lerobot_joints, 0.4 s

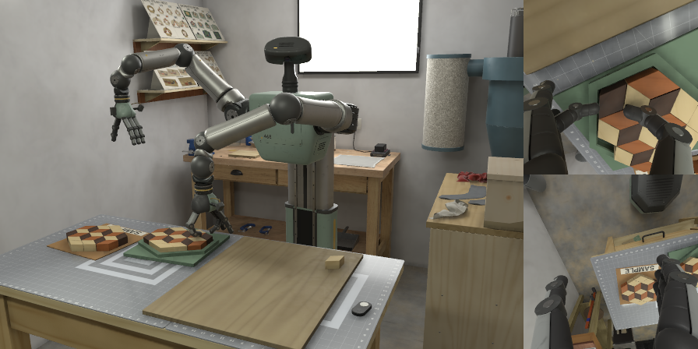R joints -10 137 2 93 -74 45 15, 446 -534 1273, 0 0 -100, 0 100 0, 126, tips 0 -75 145, 23 74 147, 0 74 147, -23 74 147. L joints 104 -1 -120 77 -64 20 -28, 562 -26 1005, 0 0 -100, 96 -28 0, 31, tips 0 26 129, 23 -85 142, 0 -22 131, -23 -84 142. Torso joints 836. Base. Camera 1684 994 1570, -80 -56 -23, -57 82 -2
{"right_j1.pos": -10.3, "right_j2.pos": 136.9, "right_j3.pos": 1.8, "right_j4.pos": 92.9, "right_j5.pos": -74.0, "right_j6.pos": 45.1, "right_j7.pos": 14.9, "right_grip.pos": 100, "right_thumb_x.pos": 0.0, "right_thumb_y.pos": -75.3, "right_thumb_z.pos": 145.1, "right_index_x.pos": 23.0, "right_index_y.pos": 73.6, "right_index_z.pos": 146.7, "right_middle_x.pos": 0.0, "right_middle_y.pos": 73.6, "right_middle_z.pos": 146.7, "right_ring_x.pos": -23.0, "right_ring_y.pos": 73.6, "right_ring_z.pos": 146.7, "left_j1.pos": 103.9, "left_j2.pos": -0.9, "left_j3.pos": -119.7, "left_j4.pos": 76.8, "left_j5.pos": -63.6, "left_j6.pos": 19.9, "left_j7.pos": -27.7, "left_grip.pos": 25, "left_thumb_x.pos": 0.0, "left_thumb_y.pos": 26.3, "left_thumb_z.pos": 129.1, "left_index_x.pos": 23.0, "left_index_y.pos": -84.8, "left_index_z.pos": 142.0, "left_middle_x.pos": 0.0, "left_middle_y.pos": -22.5, "left_middle_z.pos": 130.9, "left_ring_x.pos": -23.0, "left_ring_y.pos": -84.1, "left_ring_z.pos": 141.9, "t1.pos": 835.8, "forward.pos": 0.0, "left.pos": 0.0, "turn_left.pos": 0.0}

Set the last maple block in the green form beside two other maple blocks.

{"right_j1.pos": -10.2, "right_j2.pos": 136.9, "right_j3.pos": 1.9, "right_j4.pos": 93.0, "right_j5.pos": -74.0, "right_j6.pos": 45.1, "right_j7.pos": 15.0, "right_grip.pos": 100, "right_thumb_x.pos": 0.0, "right_thumb_y.pos": -75.3, "right_thumb_z.pos": 145.1, "right_index_x.pos": 23.0, "right_index_y.pos": 73.6, "right_index_z.pos": 146.8, "right_middle_x.pos": 0.0, "right_middle_y.pos": 73.6, "right_middle_z.pos": 146.8, "right_ring_x.pos": -23.0, "right_ring_y.pos": 73.6, "right_ring_z.pos": 146.8, "left_j1.pos": 106.5, "left_j2.pos": 6.6, "left_j3.pos": -117.5, "left_j4.pos": 84.4, "left_j5.pos": -66.2, "left_j6.pos": 18.4, "left_j7.pos": -21.9, "left_grip.pos": 34, "left_thumb_x.pos": 0.0, "left_thumb_y.pos": 31.2, "left_thumb_z.pos": 129.1, "left_index_x.pos": 23.0, "left_index_y.pos": -100.6, "left_index_z.pos": 131.6, "left_middle_x.pos": 0.0, "left_middle_y.pos": -29.5, "left_middle_z.pos": 130.9, "left_ring_x.pos": -23.0, "left_ring_y.pos": -100.6, "left_ring_z.pos": 130.8, "t1.pos": 835.8, "forward.pos": 0.0, "left.pos": 0.1, "turn_left.pos": 0.0}
